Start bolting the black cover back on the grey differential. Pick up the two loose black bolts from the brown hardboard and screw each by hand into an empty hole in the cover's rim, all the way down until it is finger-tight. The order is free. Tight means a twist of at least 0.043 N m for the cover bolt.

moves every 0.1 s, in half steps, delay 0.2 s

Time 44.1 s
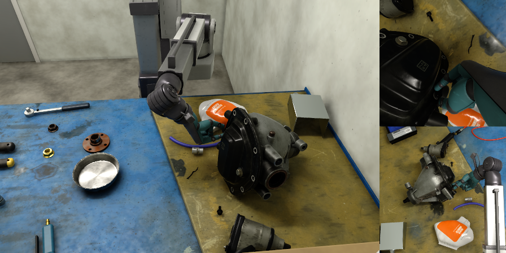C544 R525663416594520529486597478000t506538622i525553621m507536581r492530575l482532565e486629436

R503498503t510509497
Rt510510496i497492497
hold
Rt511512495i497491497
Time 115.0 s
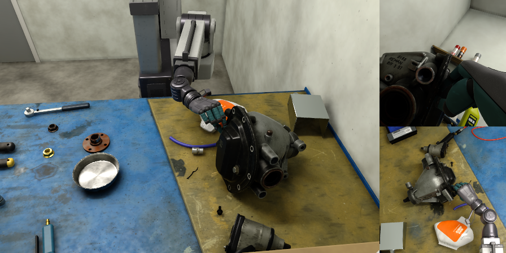C544 R527662419547555431529417453000t515533622i517559621m507533570r492529565l483531557e496657489

R499502504476496493500t500503499
R500502503484498496500
R501500501493498499500t500501500i498510501m500504517r499502513l499501513
Rt501505499i499506501m500503515r499502512
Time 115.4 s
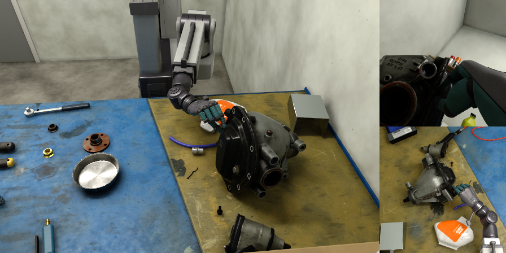C544 R526662419551540424526409469000t515533621i517560621m507533570r492529565l483531557e495664488

R501498501500500500500t501509497i499499500m500501507r499501505l500501507
Rt502514495i501489498m500499496r500499496l502500497
Rt501515495i501489498m500498496r500499496l502500496
R503496503506500500500t500493501i499505501m500501505r500501503l500501504
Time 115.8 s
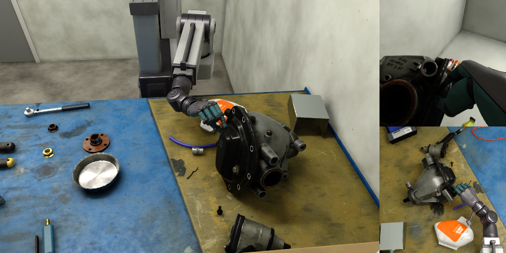C544 R526662419552539424526408470000t515535621i516563622m507535582r492530575l482531567e494664488

R504494504510502501500t500501500i499508501m499502507r499502505
Rt501510496i500498499m500501503r500501502l500501503
Rt502521492i502485496m500499496r500499496l501500497
R501498501501500501500t503523490i503481495m500498496r500499496
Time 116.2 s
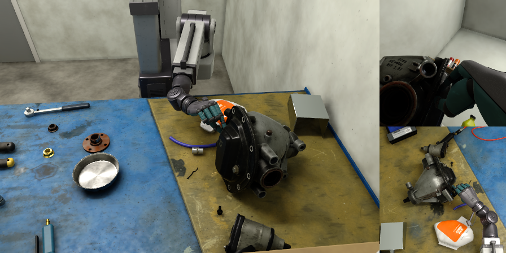C544 R526662420551543425526410466002t515533621i516565622m506535585r491531577l482532569e495662489

Ri502487496m500498496r500499496l502499496
Rm500499496r500499496l501500496
Rm500499496r500499496l501500496
Rt503522490m500499496r500499496l501500496
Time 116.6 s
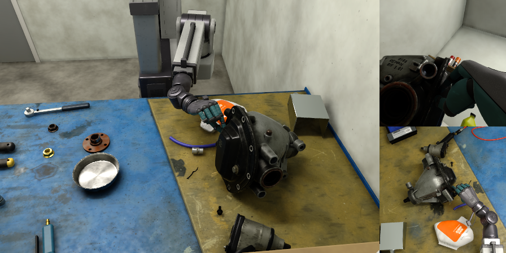C544 R526662420551544426527410465000t515535621i516558621m506533581r492530573l483531564e495662489

Rm500499496r500499496l501500496
Rm500499496r500499496
Rm500499496r500500496l500500498
R506496500509502503500
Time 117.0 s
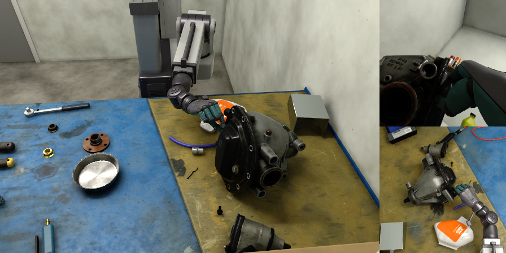C544 R526662420551544426527410465000t515536621i516558621m507532576r492529568l484531559e495662489

R506496500518504504500m500500497r500500497
R506496500523504505500
R506494497524504507500
R506496497521504507500m500501498r500501497
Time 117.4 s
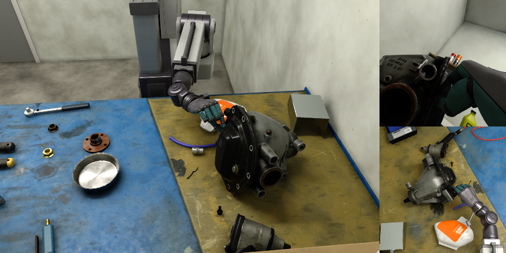C544 R526662420549550429527414458000t514536621i516558621m507532572r492528566l483531557e496657490

R504496496519504507500
hold
hold
R503498500501500501500
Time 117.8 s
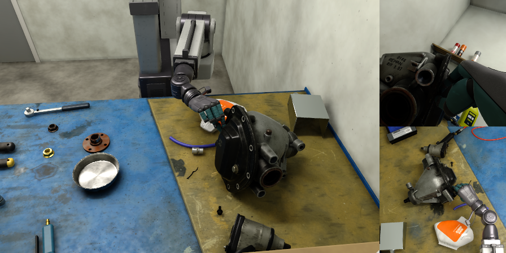C544 R526662420545562435530421446000t514535621i516558621m507533570r492529564l483531556e497652490

hold
hold
R501498501t505523490
hold
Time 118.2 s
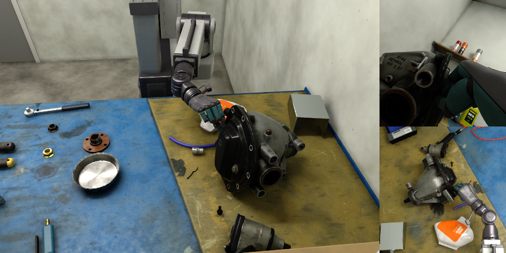C544 R526662420544562436530422445000t514535621i516558621m507533570r492529564l483531556e497651490

R503500500
hold
Rt505522491i502491497
Rt504519492i501493498
Rt505518493i501495499
Rt504517493
Rt504514495i501496499
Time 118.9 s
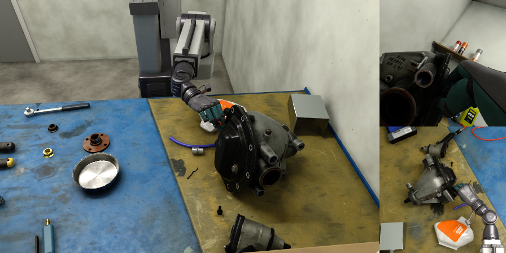C544 R526662420544562436530422445000t515535621i517559621m507533570r492529564l483531556e496652490

R500496497t501506498i500498499r500500499
R493494496t500499500i500500499r500500499l500500499
R477492492i500501500r499500500l500500499
R459490488t499501499r499500500l500500501
R447488485t499499500i499504501m500500502r500500502l500500502
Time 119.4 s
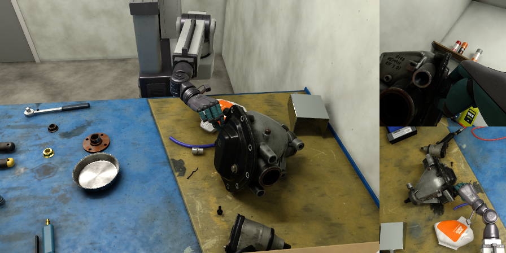C544 R523661419544562436530422445000t515532622i517558621m507533570r492529564l483531556e494651489

R445488486t500494500i499509501m500500506r500499505l500500504
R445488486t500493500i498510501m500500509r500501510l500500507
R447488485i499508501m500501507l500501510
R455490490m500501504r499502507l500501507
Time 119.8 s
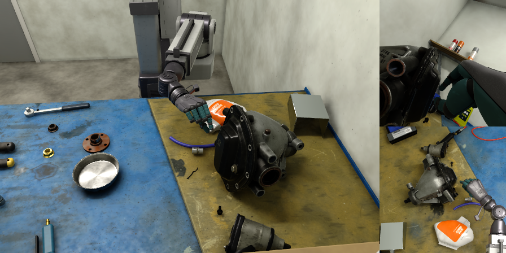C544 R512659416544562436530422445006t515529622i516567622m507533576r492528569l482531560e485649486

R463492492i500501501m500501503r499502504l500501506
R480494495m500501503l500501502
Rt501500501i500498500m500501503r500501502l500501502
Rm500501503l500500502
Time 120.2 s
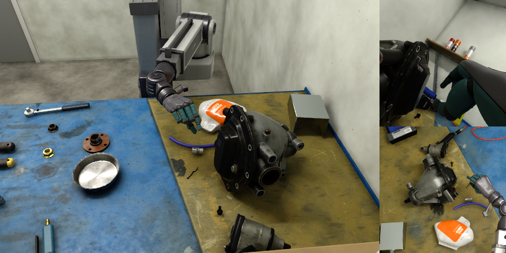C544 R504657414544562436530422445011t514526621i515570623m507534581r491531577l482532568e478648483

Rm500501503
R501498501m499501503
R501498499503498506500m499501503l500500501
R503500497506494511500
R505504483510490518500
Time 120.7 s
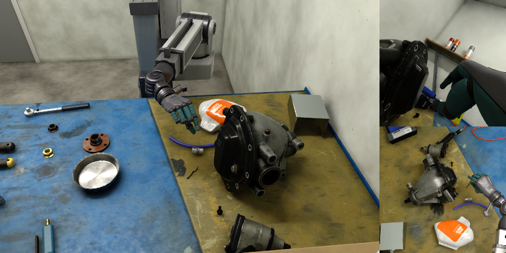C544 R504657414544563436530422445011t515526622i515569623m506535585r491532578l482532570e478647483

R511512466515488522500m500501501
R517522444516486527500
R521528429516484529500
R525534416515484531500
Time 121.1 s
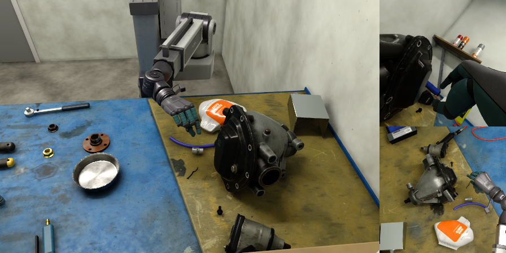C544 R505660409540573445544432442011t515526622i515569623m506536587r491532579l482532570e478642472

R527538412515484531500
R529540409516484532500
R529540409516484532500
R531542413515486531500
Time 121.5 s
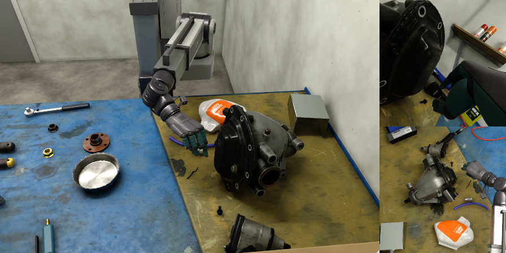C544 R509668392528586458564451441011t515526622i515569623m506537587r491532579l482532570e482639447

R532544417515486531500
R537546430513484532500
R540546441511484532500
R539544460508484532500
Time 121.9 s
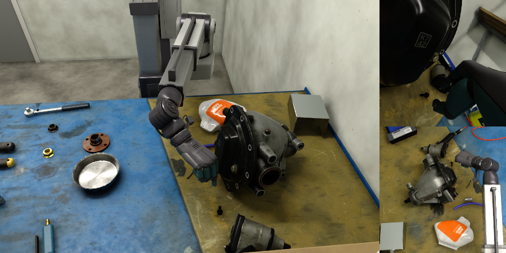C544 R515678374512595471579473445011t515526622i515569623m506537587r491532579l482532570e491638423

R533542477505486530500
R525534491502488524500
R516526498500492517500
R510514501500496508500
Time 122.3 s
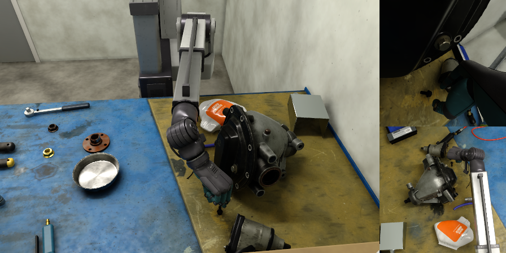C544 R521688366494597477588495453011t515526622i515569623m506537587r491532579l482532570e502640412

R503504503500498503500
hold
hold
hold
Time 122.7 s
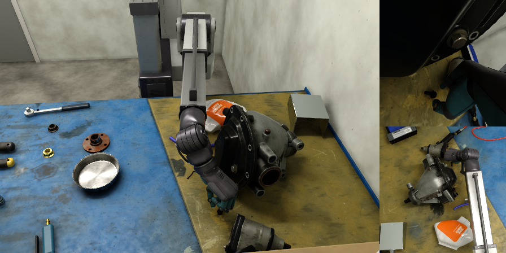C544 R522691366489597477590500456011t515526622i515569623m506537587r491532579l482532570e503641412

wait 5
R503502503500502500500
R503506503
R503510500
R503510500
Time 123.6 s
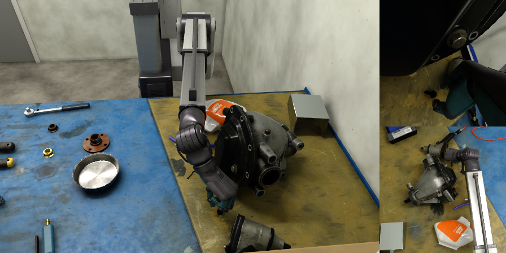C544 R522691366489597477590500456011t515526622i515569623m506537587r491532579l482532570e504642412

R503508500
R503508500
R501508499
R500508500
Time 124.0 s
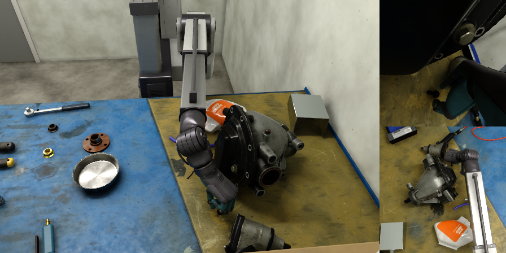C544 R522693366489597477590500456011t515526622i515569623m506537587r491532579l482532570e504644411

R500506500
R501504501
R503502503
R501502504
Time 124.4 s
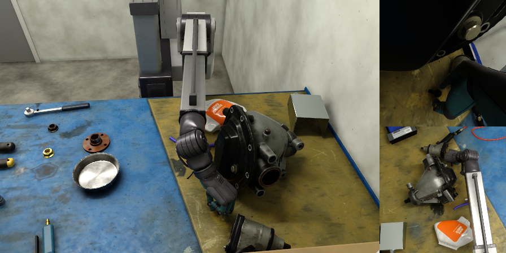C544 R522695365489597477590500456011t515526622i515569623m506537587r491532579l482532570e504646411

R501504501
R501504501
R501504501
R501498501
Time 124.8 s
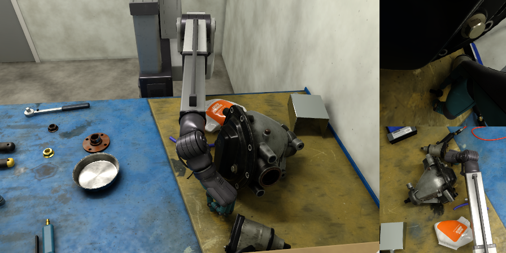C544 R522696365489597477590500456011t515526622i515569623m506537587r491532579l482532570e504646411

Rt500499500
hold
hold
hold
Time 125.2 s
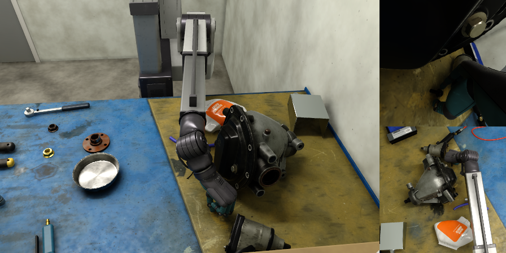C544 R522696365489597477590500456012t515526622i515569623m506537587r491532579l482532570e504646411

hold
Rt500503500i500498500
Rt500505500i500497500
Rt500505500i500496500
Rt500505500i500495500
Rt500505500i500495499
Rt500505500i501495499
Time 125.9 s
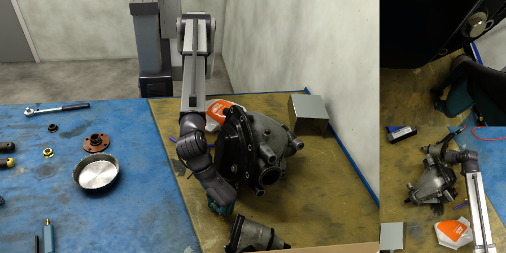C544 R522696365489597477590500456005t515531622i515564623m506537587r491532579l482532570e504646411

Rt500505500
Rt501506497i501495499m500499499r500499498
Rt502514494i502488497m501498496r500499496l501500497
Rt503520491i503480494l501499496
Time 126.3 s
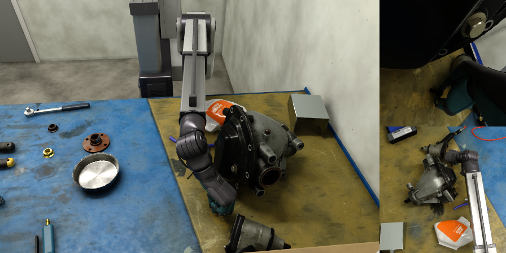C544 R522696365489597477590500456000t515534623i516562622m506536587r491531578l482532570e504646411

Rt502517493m500498496r500499496l502499496
Rt502517493i503481494m500498496r500499496l502500496
Rt502519492i503481493m500498496r500499496l501500496
Rm500499496r500499496l501499496
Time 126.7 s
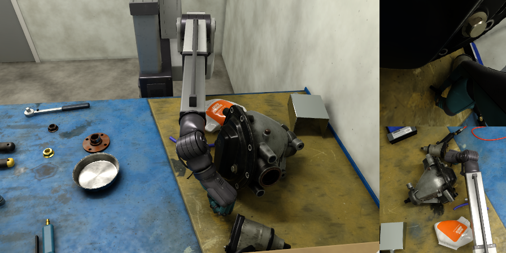C544 R522696365489597477590500456000t515536621i516559622m506534582r491530574l483531565e504646411

Ri503482494m500499496r500499496l500499496
Rm500499496r500499496l500500496
Rm500499496r500499496
Rm500499496r500499496
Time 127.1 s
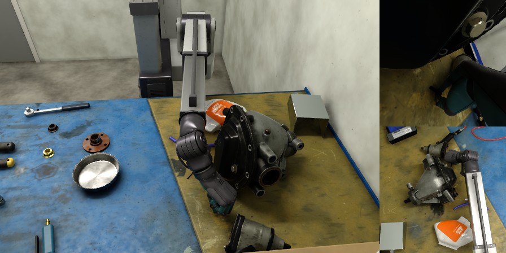C544 R522696365489597477590500456000t515536621i516558621m507532577r492529570l483530559e504646411

R503496503m500500496r500500496l500500499
R503494503
R501488504
R501482504t503520491i503483494m500501498r500500497
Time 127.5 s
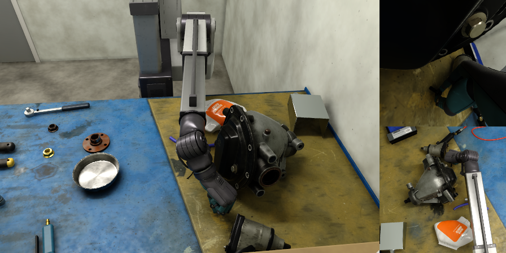C544 R522696365489597477590500456000t515536621i516558621m507532572r492528566l483531557e504646411

R501476504
R500472506
R500470506
R500474506
